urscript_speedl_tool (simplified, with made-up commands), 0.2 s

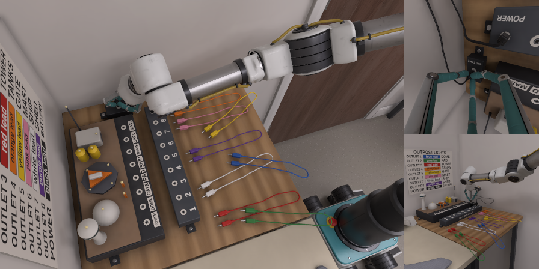R -225 743 546, -46 83 32, -16 28 -95, 8, tips 0 -15 198, 3 2 197, -10 9 200. Base. Camera 802, 4 86 51, 100 -5 0

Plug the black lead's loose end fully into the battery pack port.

speedl(in_tool([-0.016, -0.018, -0.022, -0.04, -0.02, -0.07]), a=5)
rq_move(242)
set_thumb([0.000, 0.000, 0.000])
set_index([0.000, 0.000, 0.000])
set_middle([0.000, 0.000, 0.000])
set_base([0.000, 0.000, 0.00])
